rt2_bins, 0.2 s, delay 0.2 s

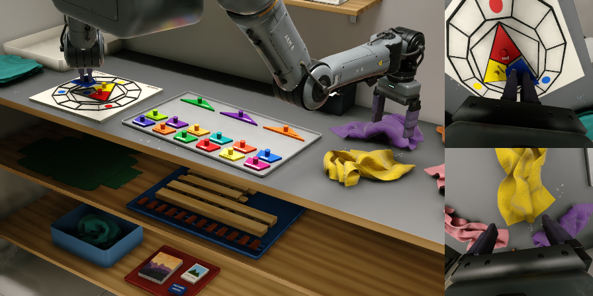R 607 -235 124, 0 0 -100, 15 99 0, 94. L 260 659 67, 0 0 -100, -86 51 0, 13. Base. Camera -629 -980 768, 59 66 -46, 75 -66 2

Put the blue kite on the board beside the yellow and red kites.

0 128 128 128 128 128 128 0 128 128 128 128 128 128 254 128 128 128
